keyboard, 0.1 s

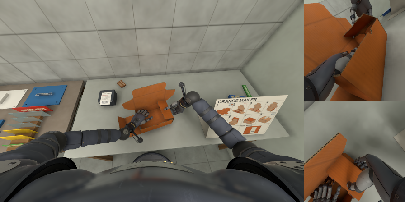R 109 657 346, -79 61 -10, 53 75 40, 70, tips 15 13 124, 21 100 126, 4 97 125, -13 93 122, -27 94 107. L -57 764 316, 22 89 40, -52 45 -73, 0, tips 64 -96 80, 23 -81 105, 5 -84 111, -13 -78 106, -32 -69 91. Base. Head 0 58. Camera 766, 0 85 53, 100 0 0

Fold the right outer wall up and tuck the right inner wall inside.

R> f4 w2 i1 e1 l2 x8 thumb 0 2 0 index 0 -1 0 middle -1 -1 0 ring 0 -1 0 little 0 -1 1
